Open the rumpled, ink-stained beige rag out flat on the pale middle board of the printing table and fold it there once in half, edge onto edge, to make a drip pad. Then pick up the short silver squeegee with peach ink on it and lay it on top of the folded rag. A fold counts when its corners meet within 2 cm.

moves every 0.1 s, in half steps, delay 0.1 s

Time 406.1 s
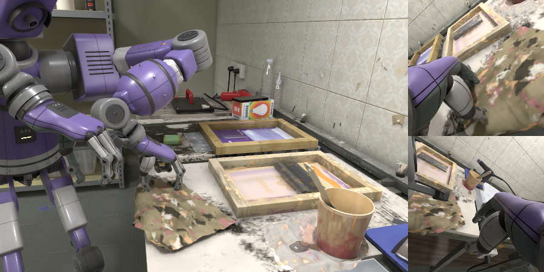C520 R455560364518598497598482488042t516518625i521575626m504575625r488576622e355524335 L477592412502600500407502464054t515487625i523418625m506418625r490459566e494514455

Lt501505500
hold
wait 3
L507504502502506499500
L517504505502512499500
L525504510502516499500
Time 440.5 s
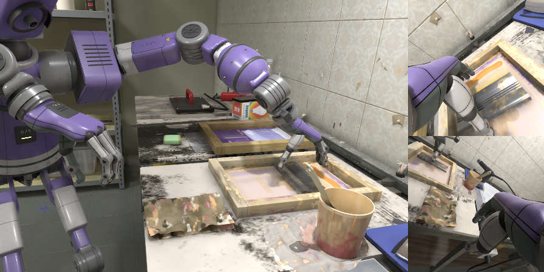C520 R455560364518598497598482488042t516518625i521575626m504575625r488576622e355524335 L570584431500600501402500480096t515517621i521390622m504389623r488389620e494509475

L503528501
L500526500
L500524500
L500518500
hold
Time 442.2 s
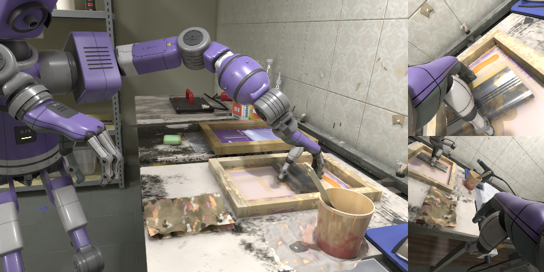C520 R455559364518598497598482488042t516518625i521575626m504575625r488576622e355524335 L571592431500600500402500481093t515513622i521405626m504405625r488407622e495513473

Lt500474504i500518501r500506500
Lt500470504i500523499m500514499
Lm500513499
Lm500512499
Li499520499m500510499
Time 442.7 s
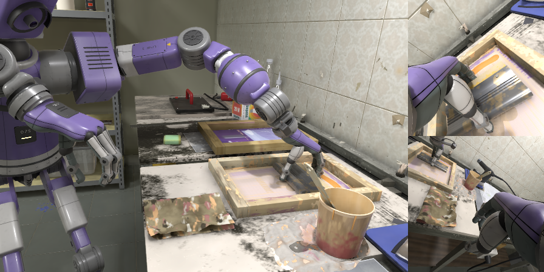C520 R455559364518598497598482488042t516518625i521575626m504575625r488576622e355524335 L571591431500600500402500481088t515510624i521408625m504407625r488407621e495513473

hold
hold
L497488497
L492470496
L487450494
L480440492499502498500t499467504i500520500r501506501
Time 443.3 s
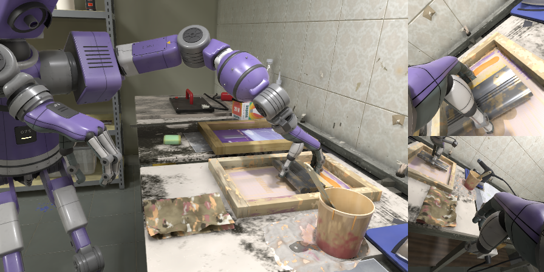C520 R455560364518598497598482488042t516518625i521575626m504575625r488576622e355524335 L570588431500600500402500481088t516510624i520407625m504407625r487408621e495511474

L475442488500506500500
L469448483500510500500
L460466476500520500500t498467504r500504500
L449480469500530500500
L444492467501534502500
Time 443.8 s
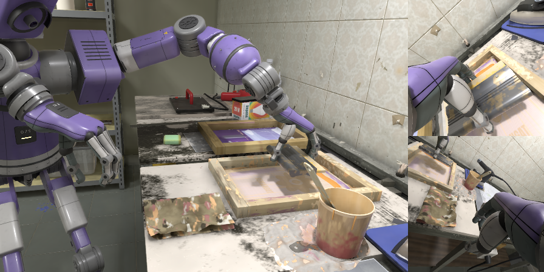C520 R455560364518598497598482488042t516518625i521575626m504575625r488576622e355524335 L561575426501600500400501492088t515510624i521407625m504407625r488407622e492504481

L443496463501536502500
L441500463500538500500
L441500463498538501500
L441500463499538503500
L443500463501538502500
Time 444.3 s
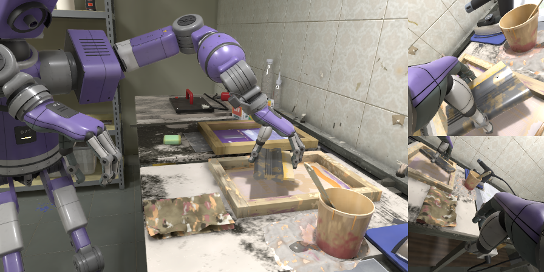C520 R455560364518598497598482488042t516518625i521575626m504575625r488576622e355524335 L546575417501600500403501525088t515510624i521407625m504407625r487407622e491503488

L441502463500536500500
L441500463500536500500
L443500465501536502500
L443500463499538503500
L443500463498538501500
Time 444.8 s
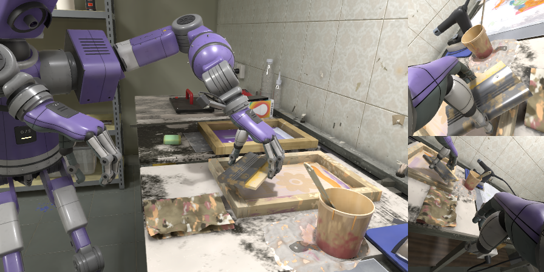C520 R455560364518598497598482488042t516518625i521575626m504575625r488576622e355524335 L531575407501600501418500557088t515510624i521407625m504407625r487407622e490503489

L441500465500538500500
L441500465500538500500
L443500465501536502500t499468504
L443500463501536502500
L443500463500536500500
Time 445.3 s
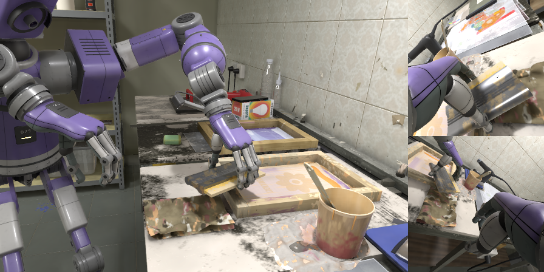C520 R455560364518598497598482488042t516518625i521575626m504575625r488576622e355524335 L515576397501600500442500581088t515510624i521407625m504407625r487407622e490502487

L443500463500538500500
L443502465501536502500
L449510469499530503500
L457518475498524501500
L463530479500516500500
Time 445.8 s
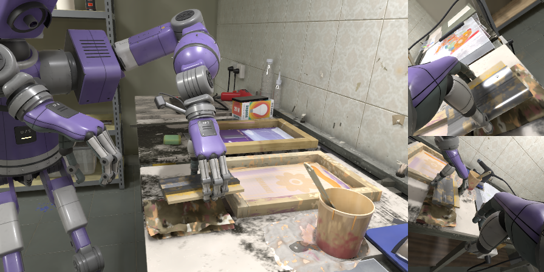C520 R455560364518598497598482488042t516518625i521575626m504575625r488576622e355524335 L501577388500600500469500595088t515510624i521407625m504407625r487407622e491500481

L473538484500508500500
L480540490
L487532494
L492518496
L497506499
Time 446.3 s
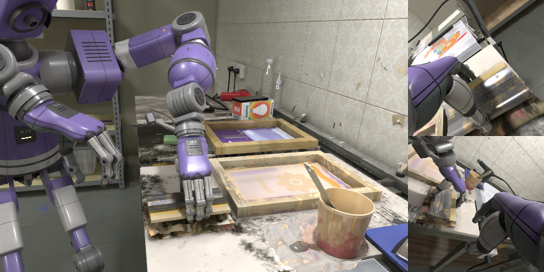C520 R455560364518598497598482488042t516518625i521575626m504575625r488576622e355524335 L495586385500600500475500597088t515510624i521407625m504407625r487407622e492502474

Lt500469504i500521500
hold
L500500500
L500504500
L500508500
L500510500
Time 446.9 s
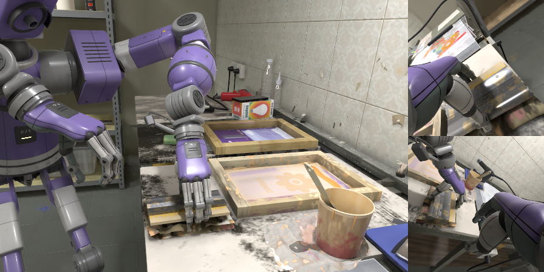C520 R455560364518598497598482488042t516518625i521575626m504575625r488576622e355524335 L495587384500600500475500597088t515510624i521407625m504407625r487407622e492503474

L500508500
L500508500
L501510502
L501510502
L500510500
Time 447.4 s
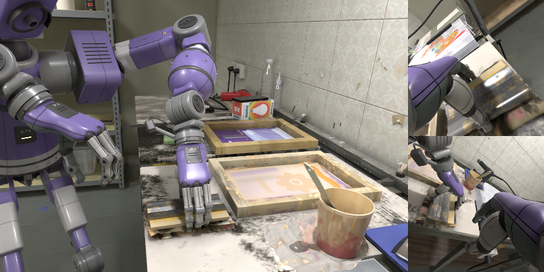C520 R455560364518598497598482488042t516518625i521575626m504575625r488576622e355524335 L495590385500600500475500597088t515510624i521407625m504407625r487407622e493504473

L498508501
L498508501t501466504i500520500m500511500
hold
L500498500
hold
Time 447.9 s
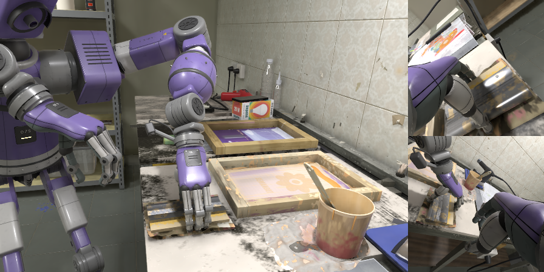C520 R455559364518598497598482488042t516518625i521575626m504575625r488576622e355524335 L495591385500600500475500597088t515510624i521407625m504407626r487407622e493505472

L500500500
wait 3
Lt501467504m500511499r500504500
Lt500474504i500513501m500506500r500500501
Lt500490502i500498501m500495500r500495500
Lt500502499i500488499m500487499r500486499
Lt500505498i500488498m500487499r500487499
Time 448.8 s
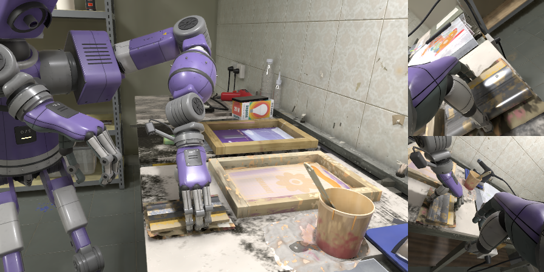C520 R455560364518598497598482488042t516518625i521575626m504575625r488576622e355524335 L495591385500600500475500597089t515508624i521405625m504405626r487405622e493505472

Lt500508497i500489497m500489498
Lt500505499i500496499m500496500
Lt500502500
hold
Lt500499500m500501500
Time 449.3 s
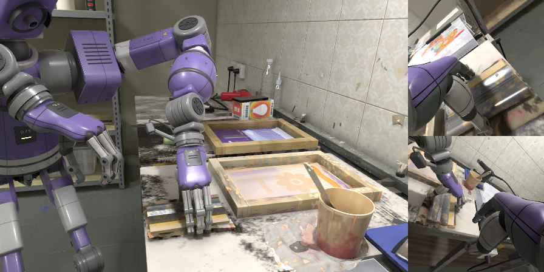C520 R455560364518598497598482488042t516518625i521575626m504575625r488576622e355524335 L495591385500600500475500597096t515515622i521392623m504391625r487392621e493505472

hold
hold
hold
L500486500
L500468500
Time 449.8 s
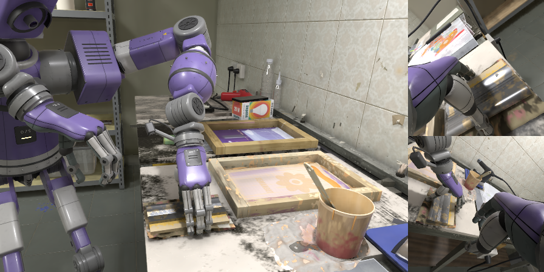C520 R455560364518598497598482488042t516518625i521575626m504575625r488576622e355524335 L495591385500600500475500597096t515514622i521393624m504392625r487392621e493505473

L499452503
L498442507
L496438514
L495438521
L491426535
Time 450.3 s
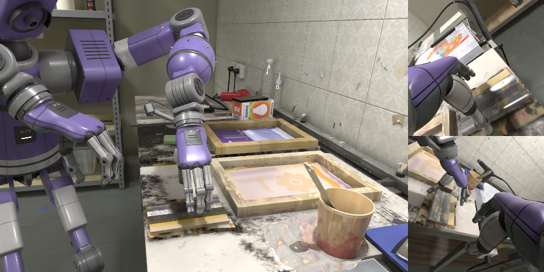C520 R455560364518598497598482488042t516518625i521575626m504575625r488576622e355524335 L495579386500600500475500597096t515514622i521393624m504392625r487392621e491499478

L487418547
L485418550
L487424547
L489442536
L492460526
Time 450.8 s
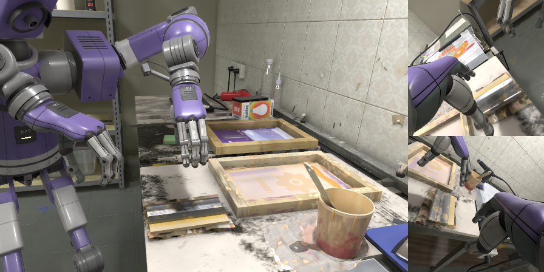C520 R455559364518598497598482488042t516518625i521575626m504575625r488576622e355524335 L491559397500600499475501597096t515514622i521393624m504392625r487392621e486497495

L496480512
hold
hold
hold
hold
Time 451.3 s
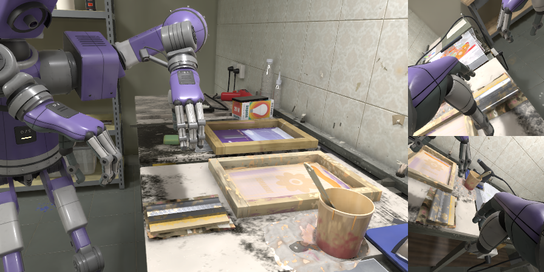C520 R455560364518598497598482488042t516518625i521575626m504575625r488576622e355524335 L490553400500600500475500597096t515514622i521393624m504392625r487392621e485498499

hold
hold
hold
hold
hold
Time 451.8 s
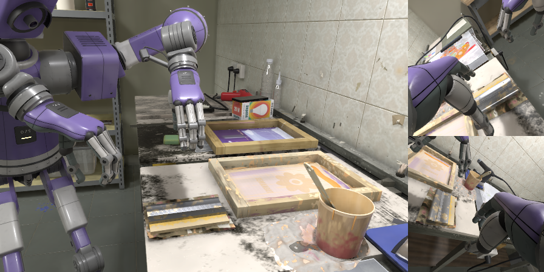C520 R455560364518598497598482488042t516518625i521575626m504575625r488576622e355524335 L490553400500600500475500597096t515514622i521393624m504392625r487392621e485498499

hold
hold
hold
hold
hold
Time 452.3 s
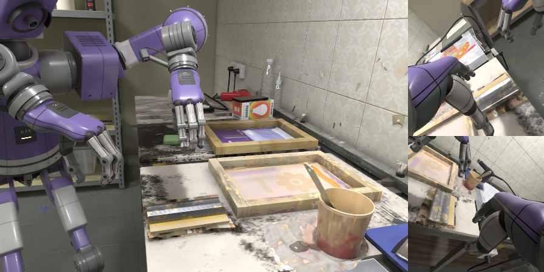C520 R455559364518598497598482488042t516518625i521575626m504575625r488576622e355524335 L490553400500600500475500597096t515514622i521393624m504392625r487392621e485498499

done
